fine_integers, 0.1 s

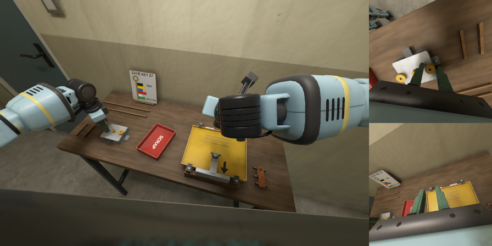R 461 -78 1101, 76 0 -65, -16 -97 -19, 26. L 520 405 898, 0 0 -100, 71 70 0, 32. Base. Camera 115 6 1422, 66 5 -75, 7 -100 0
46102,-7789,110105,-27385,3463,-12634,2568,51966,40499,89804,-12075,-28975,4,3170,0,0,0

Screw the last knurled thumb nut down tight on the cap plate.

46100,-7789,110128,-27384,3462,-12640,2568,51974,40496,89810,-5000,-30992,18,3170,2,-3,0
